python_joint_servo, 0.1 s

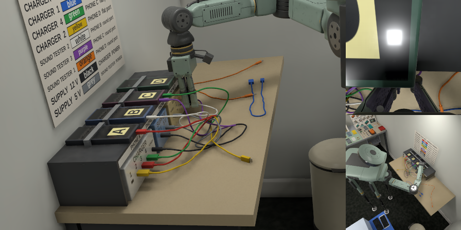R joints 22 94 -84 109 95 -94 41, 622 254 846, 0 0 -100, 72 -69 0, 7. Torso joints 618. Base. Camera -564 892 1360, 83 -40 -38, -49 -86 -17
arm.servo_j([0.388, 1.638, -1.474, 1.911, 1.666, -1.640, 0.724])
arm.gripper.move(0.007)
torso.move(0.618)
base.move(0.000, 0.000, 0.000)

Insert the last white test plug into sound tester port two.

arm.servo_j([0.375, 1.637, -1.476, 1.893, 1.664, -1.641, 0.719])
arm.gripper.move(0.000)
